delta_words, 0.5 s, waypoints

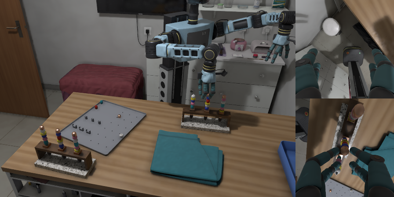R 285 613 1047, 0 100 0, 11 0 -99, 20, tips 18 -18 131, 19 18 131, -19 18 131, -19 -18 131. L 727 518 1293, 0 100 0, -84 0 -55, 112, tips 19 66 131, 19 -66 131, -19 -66 131, -19 66 131. Base. Camera 1657, 0 52 86, 100 0 0

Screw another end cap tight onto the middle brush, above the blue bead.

R right 5 near 11 ccw 35 close 1t500500500i500500500m500500500r500500500 L right 0 tipaway 0 B500500500
